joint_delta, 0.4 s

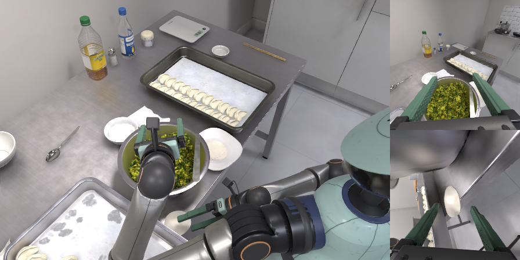R joints 49 -12 -94 94 -154 42 119, 226 323 756, 7 86 -51, -4 -51 -86, 71. L joints -16 63 82 140 -87 87 31, 330 376 1088, 92 -14 -37, -8 -98 17, 80. Torso joints 208. Camera -215 414 1687, 65 -15 -75, -19 -98 3

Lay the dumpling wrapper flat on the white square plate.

R505500498500502498506494 L499496499502499499498500 T502
